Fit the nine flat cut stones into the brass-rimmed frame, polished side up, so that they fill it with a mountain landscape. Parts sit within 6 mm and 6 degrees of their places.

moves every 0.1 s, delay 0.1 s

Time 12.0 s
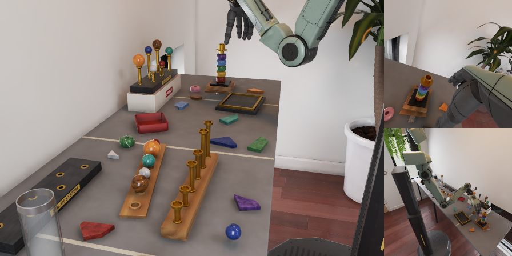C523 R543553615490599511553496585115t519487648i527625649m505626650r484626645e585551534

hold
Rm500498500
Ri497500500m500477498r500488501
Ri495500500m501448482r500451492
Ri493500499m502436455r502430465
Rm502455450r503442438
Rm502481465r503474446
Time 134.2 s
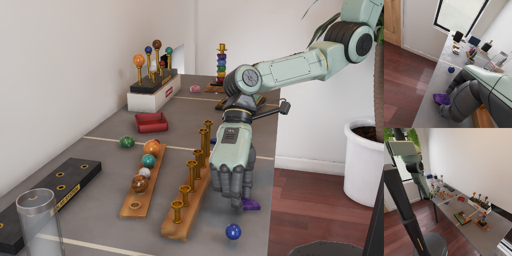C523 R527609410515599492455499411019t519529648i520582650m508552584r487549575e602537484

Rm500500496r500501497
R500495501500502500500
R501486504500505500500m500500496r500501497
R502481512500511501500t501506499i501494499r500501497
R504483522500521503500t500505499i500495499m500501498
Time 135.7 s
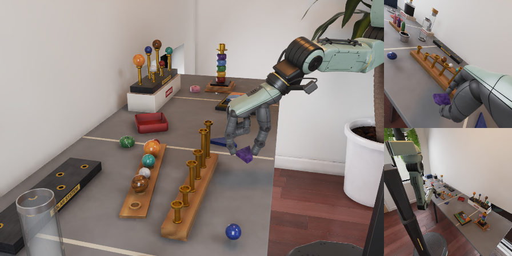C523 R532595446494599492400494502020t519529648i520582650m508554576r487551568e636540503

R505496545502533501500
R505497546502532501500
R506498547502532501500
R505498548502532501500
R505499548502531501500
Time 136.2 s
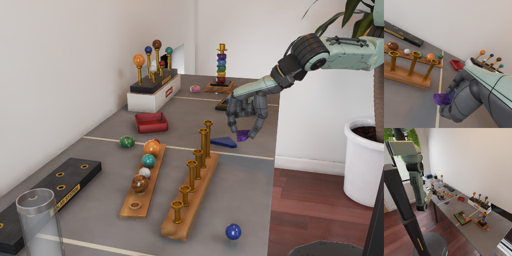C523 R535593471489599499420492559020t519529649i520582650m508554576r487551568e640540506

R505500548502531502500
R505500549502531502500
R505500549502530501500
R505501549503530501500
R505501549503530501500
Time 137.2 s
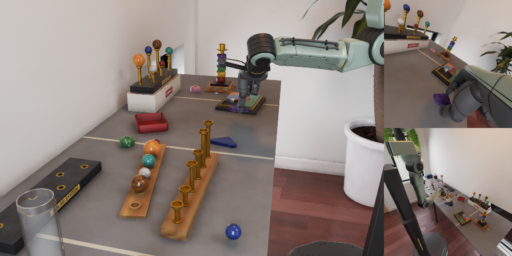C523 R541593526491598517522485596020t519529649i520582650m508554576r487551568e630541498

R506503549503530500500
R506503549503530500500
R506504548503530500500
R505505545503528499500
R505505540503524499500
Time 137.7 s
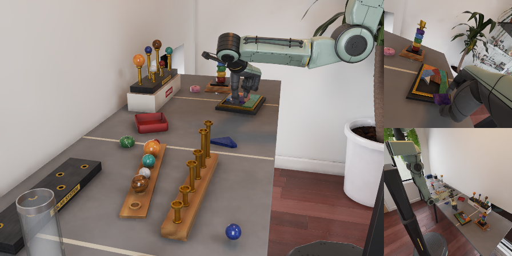C523 R544595553502597523570482569020t519529649i520582650m508554576r487551568e611540500

R505505533502520499500
R503505526502516499500
R502506518502512499500
R502506511501507500500
R501503505500503500500
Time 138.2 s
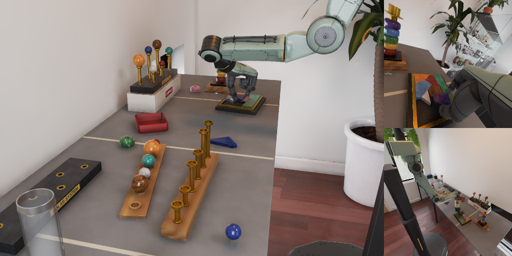C523 R547599568511596525588479543020t519529649i520582650m508554576r487551568e596535508

Rt502508499i501492498r500501499
Rt502505499i501495499r499500500
Rm500499502r500499502
Rm500499503r500499503
Rt500505499m500499503r500499503
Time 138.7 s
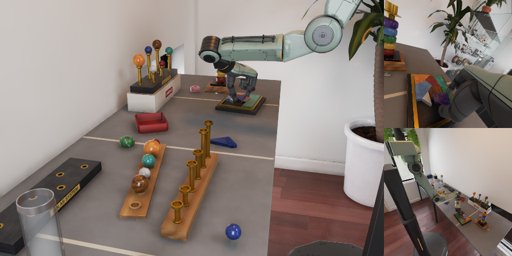C523 R547599569511596524589479542020t520529649i520582650m508553577r486551569e594535509

Rm500500502
hold
R500501500
R499504500
R499506500
R500508500
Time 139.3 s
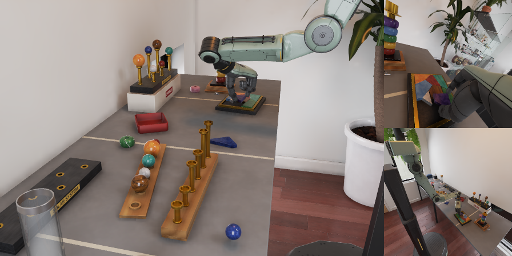C523 R547600569511596524589479542020t520528649i520582650m508553580r486550571e594534510

R500509500
R500506500
R500503500
R502501500
R503500500
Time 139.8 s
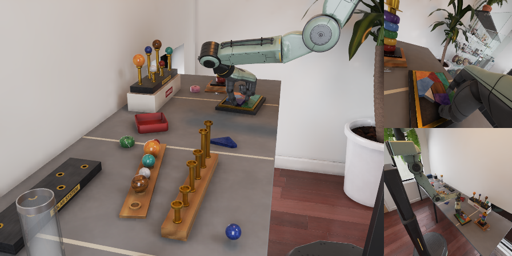C523 R547604569511596524588479542020t520528649i520582650m508553580r486550571e593534510

hold
hold
hold
Rt500504500i500497500m500500501
Rt500501500i500499500m500500501
Rt500499500i500500499m500500499
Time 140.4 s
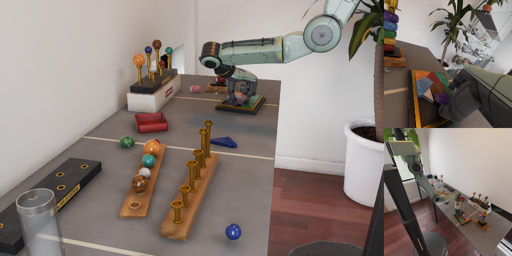C523 R547604569511596524588479542020t520528649i520583650m508553580r486550571e594534510

Ri500501500m500500499
Rt500499500i500501500
Rt500499500i500501500
Rt500497500i500503500m500500504r500499503
Rt500498500m500499507r500499505
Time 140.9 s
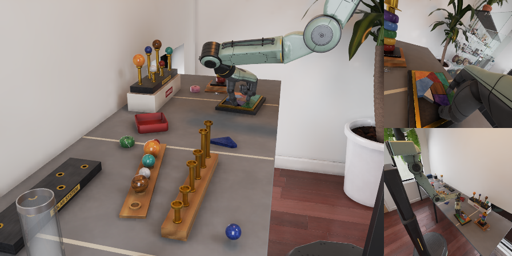C523 R547604569511596524589479542023t520527649i520584650m508553579r486550571e594534510

Rm500500507r500499506
hold
R500498500m500500502
R500492500
R500489500m500500501r500500501
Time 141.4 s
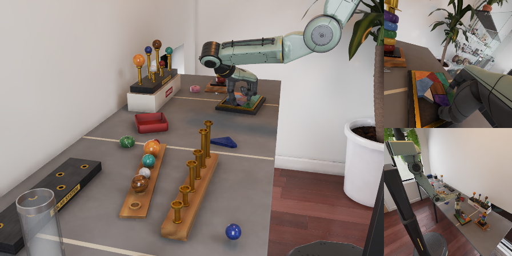C523 R547603569511596524589479542026t520525649i520587650m508553587r486549578e594534510

R501493500m500500502
Rr500500501
R500500500r500500501
hold
hold
R488501503498499504500
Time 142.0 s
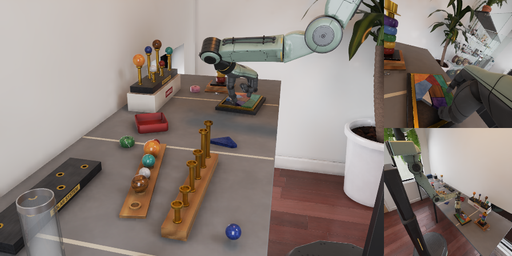C523 R547600569511596524589479542026t520525649i520587650m508552589r486549579e595535509

R475501507497499508500
R466501510495500511500
R463502510494500512500
R472502508496500509500
R484501504498500505500
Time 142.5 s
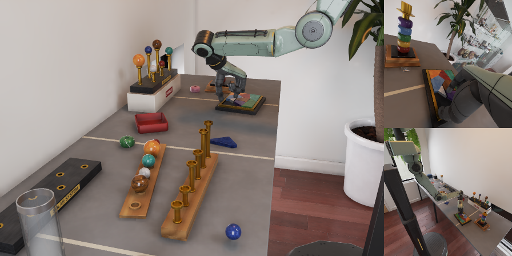C523 R533601572497598518590495543026t520525649i520587650m508552589r486549579e588531513

R494505501499500503500
R499509500
R501508500
R500504500
R504502501
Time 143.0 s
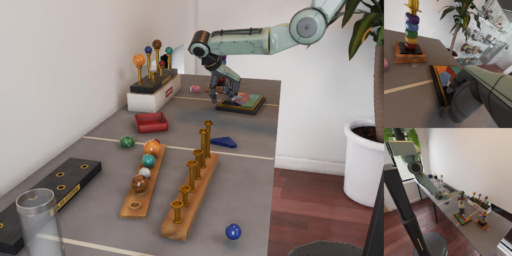C523 R528604573492598516590501543026t520525649i520587650m508552589r486549579e585530515

R507501502
hold
hold
R499499500i499500500
R498497499
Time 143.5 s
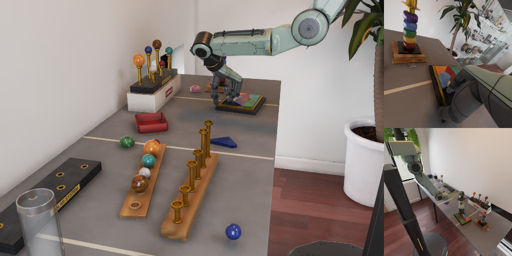C523 R530605574491598515590501543026t520525649i520587650m508552589r486549579e586530515

R498493499
R500490500
R500487500
R500486500
R500492500
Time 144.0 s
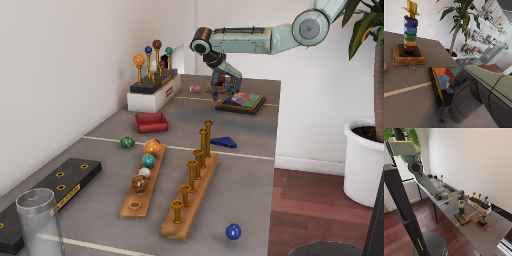C523 R530601573491598516590501543026t520525649i519587650m508552589r486549579e587531515

R500498500
hold
hold
hold
R500490497501499500500t499497500i500503500
R500481490502498501500t499494500i500506500
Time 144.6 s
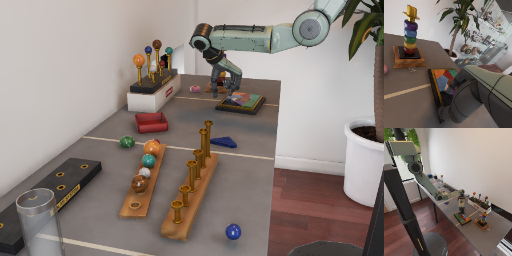C523 R530598573492598516590501543026t520525649i519587650m508552589r486549579e587531514

R500485475506495503500t500491500i500509500
R500493459510492505500
R499498447511490506500
R498500441510489505500
R498502440507488504500
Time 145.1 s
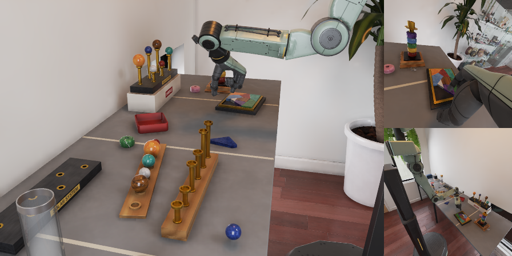C523 R529592557482595527585501553039t520516649i519597650m508552589r486549579e599537504

R498502441504487503500
R498503441502487502500
R498504441501487501500
R498507441501487501500
R497509443501488502500
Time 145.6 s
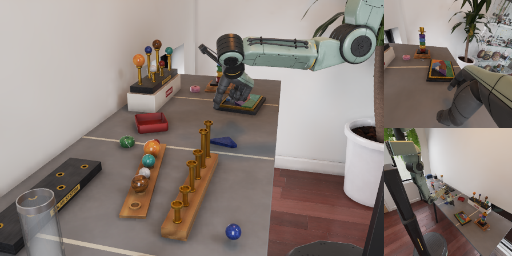C523 R528593525471591530570499571040t520516649i519597650m508552589r486549579e611539495

R498511447501489502500
R499513453501490502500
R499514461501491502500
R499514469500493502500
R499513479500495502500
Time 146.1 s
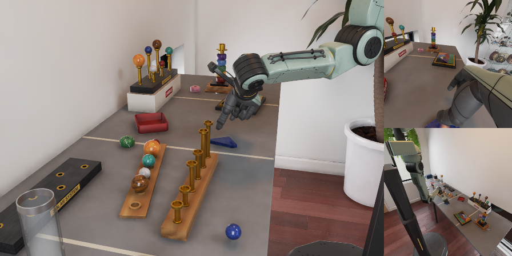C523 R527599498462588527555498584040t520516649i519597650m508552589r486549579e612539490

R499512488
R500507495
R500502498499499500500
hold
hold
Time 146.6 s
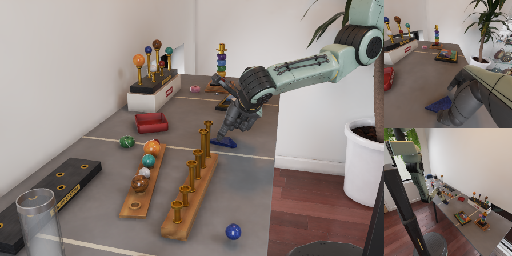C523 R526603491459588525551499586040t520516649i519597650m508552589r486549579e611539488

hold
R500508501
R500515501
R500515500
R500510499
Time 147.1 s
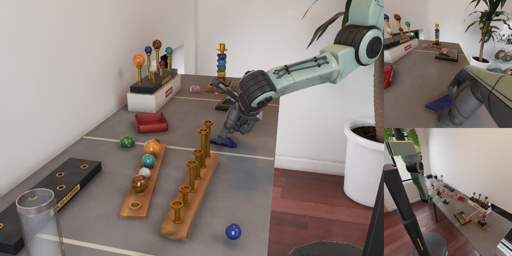C523 R526607491459588525550499586040t520516649i519597650m508552589r486549579e611539488

R500505499
hold
hold
Rt498498500
hold
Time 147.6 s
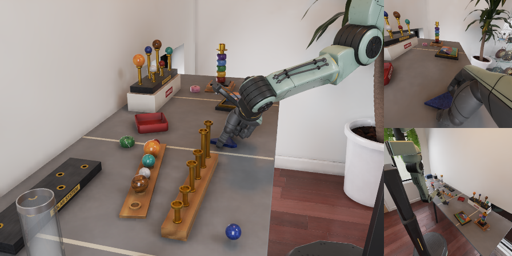C523 R526609491459588525550500586039t521516649i519597650m508552589r486549579e610539488

hold
Rt497498500
hold
Rt498501500i500498500
Rt499505500i500495500
Rt499508500i500491500
Rt499501500i500499500
Rt499505499i500495499m500500499r500500499
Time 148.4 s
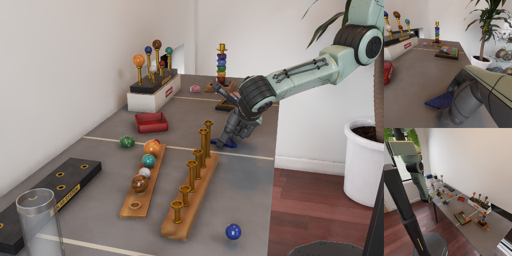C523 R526609491459588525550500586033t521520649i519592650m508552589r486549579e610539488

Rt499508499i501493499m500500496r500500496
Rt499511499i501489499
Rm500500496r500500496
Rt499511499i501490499m500500496r500500497
Rt499512498m500500496r500500497
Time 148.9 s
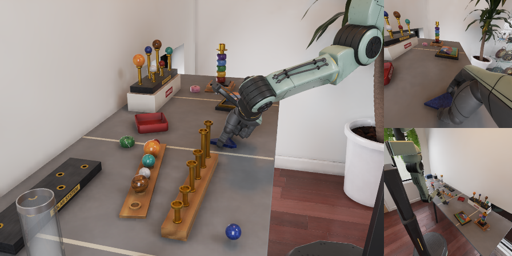C523 R526609491458588524550500586031t521521649i520589650m508552585r486549575e610539488

Rm500500496r500501497
R500500502m500500496r500501497
R500491504500498499500
R499481507500494498500m500500497r500501497
R495479516498486496500
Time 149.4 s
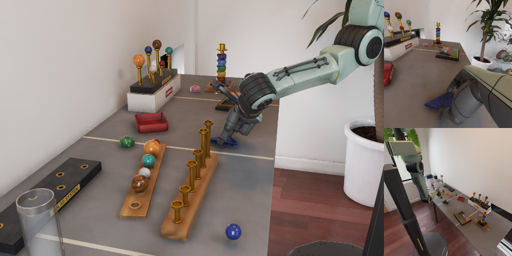C523 R526607492459588523548499588030t519522648i519590650m508553579r486550570e611539489

R493481526497478494500t502511499i501489498m500501498r500501498
R493483531498475494500
R493485531498475495500
R493488530499475495500
R494490529500476496500
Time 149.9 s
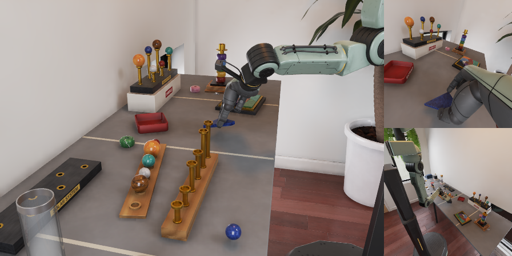C523 R522598505464593502508501600031t520521649i519589650m508554576r486551568e625541497

R496491529501476496500
R497493529501477497500
R499495527500480498500
R500495526500481499500
R500495526501481500500
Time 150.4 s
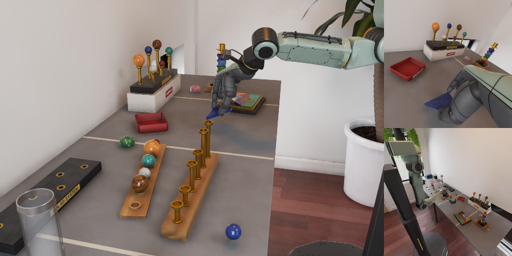C523 R521594520474596488466503594031t520521649i519589650m508554576r486551568e636541498

R501497525500482500500
R502498524500483500500
R503498523500483500500
R503499523500483500500
R503500523500483500500
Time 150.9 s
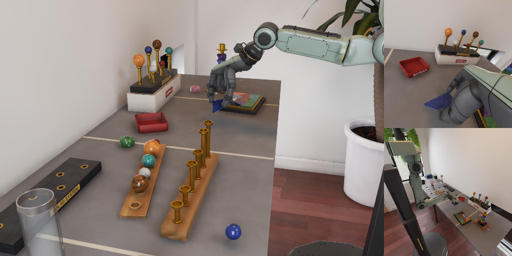C523 R522592533480596479435503576031t520521649i519589650m508554576r486551568e637540494

R504500523499483501500
R504499523499483501500
R505501523499482500500
R505501525498480500500
R506502526497479501500
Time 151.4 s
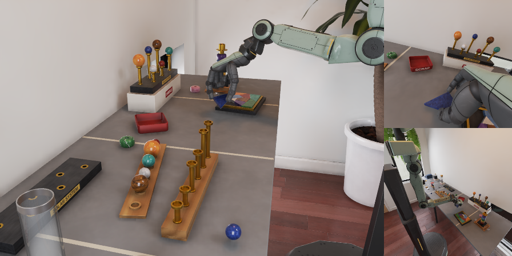C523 R525593546488595471414504550031t520521649i519589650m508554576r486551568e629541497

R506503527497477501500
R507504529496474500500
R507504529495473500500
R507505526495476499500
R506505522495478499500
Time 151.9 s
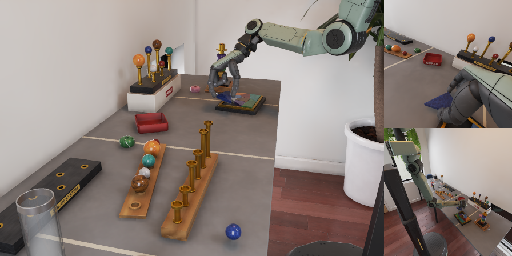C523 R529595561502592461400505505031t520521649i519589650m508554576r486551568e613538516

R506505519496480499500
R505506517496483498500
R504507514497485498500
R503507511498488499500
R503507507498492499500
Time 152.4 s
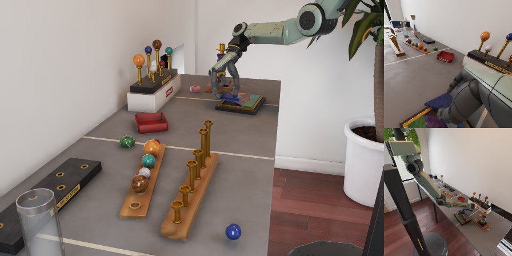C523 R532598570518588457405506471031t520521649i519589650m508554576r486551568e599528539

R502505503499496499500
R501501501
hold
hold
Rt502512499i501490499r500501499
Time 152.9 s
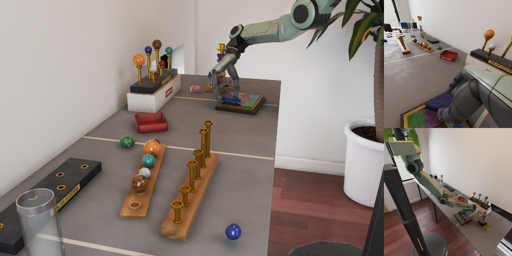C523 R533600571522588457406506466031t520521649i519589650m508554576r486551568e595523544

hold
hold
hold
R500503499
R500506499
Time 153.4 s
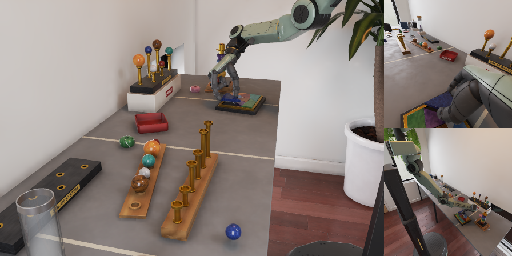C523 R533600571521588457406506466031t521522649i519590650m508554576r486552567e595523544

R500507500
R500506500
hold
hold
hold
hold
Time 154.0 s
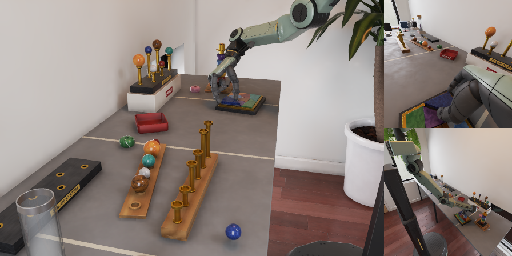C523 R533603571521588457406506466031t521522649i519590650m508554576r486552567e594523545

hold
R501500500500499500500
R502500500500498500500
Rt500510498
hold
hold
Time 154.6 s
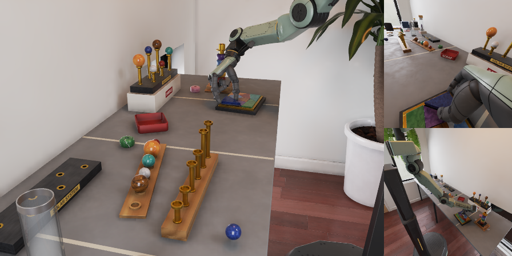C523 R533603571522588457407506464031t521522649i519591650m508554576r486552567e594522546

Rt500505499i501494499
Rt501500500i500499500
Ri500501500
Rt500499500
R500501499i500501500
Rt500498500i500502500
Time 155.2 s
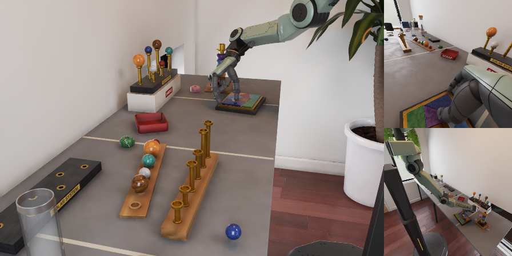C523 R534603571522588457407506464033t521521649i519592650m508554576r486552567e594522546

Rt500497500i500504500
Ri500504500
R500497500i500503500
R500490500i500501500
R500488500t499499500i500499500m500499505r500498505
Rt499500500i501498500m500500507r500497508
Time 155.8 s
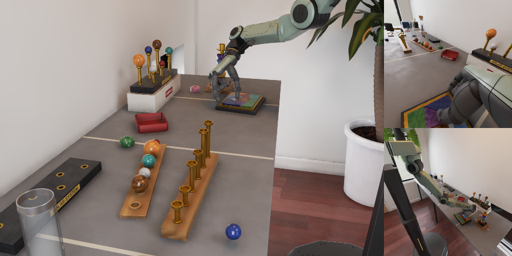C523 R534600571522588457407506464037t521519649i519596650m508553576r486552567e595523545

Ri501497500m500500507r500497509
Rt499501500m499500507r500499506
Rm499499506r500500504
Rr500500503
Rm500500502
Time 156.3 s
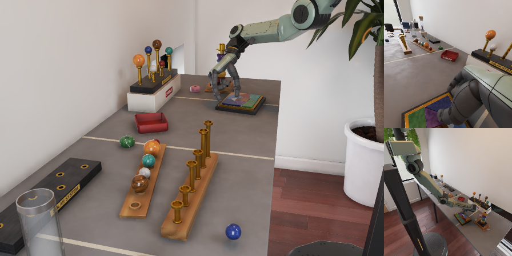C523 R534600571522588457407506464035t520519649i520593650m508552588r486549578e595523544

hold
hold
R501490499500501500500t500497500i500503500m500500501
R503480498500503500500t500493500i500507500
R508477495500508500500t500490500i500510500
R512478492500511500500t500489500i500511500
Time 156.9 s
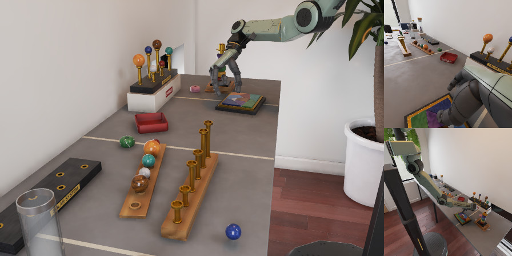C523 R534594571520588457406506468041t519515649i520598650m508552590r486549579e597526542

R514479490499513501500t500491500i500508500
R515478490499514501500
R517477489499515501500
R517476488499516501500
R519475487499517501500
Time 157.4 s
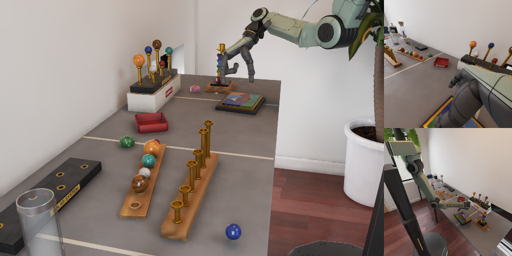C523 R542582565506588453400504494057t519504649i520608650m508552590r486549579e611535526

R520473486499518501500
R520472485499519501500
R520471485500520501500
R520472485500519501500
R518475486499516501500
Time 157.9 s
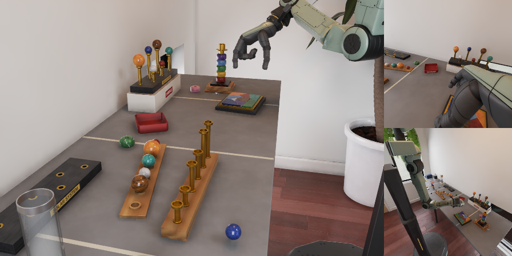C523 R552566558487588455404501530057t519504649i520608650m508552590r486549579e624540506

R514480489499513501500
R510485493500510501500
R507490495500507500500
R504495497
hold
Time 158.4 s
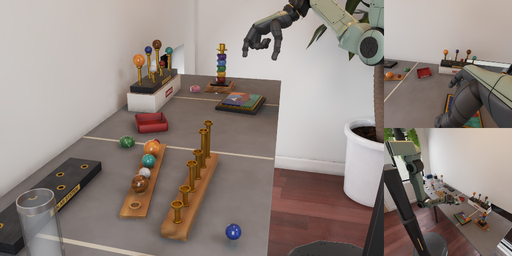C523 R558557553477588458412500548057t519504649i520608650m508552590r486549579e630541492

hold
hold
hold
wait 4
R500500500500501500500
hold
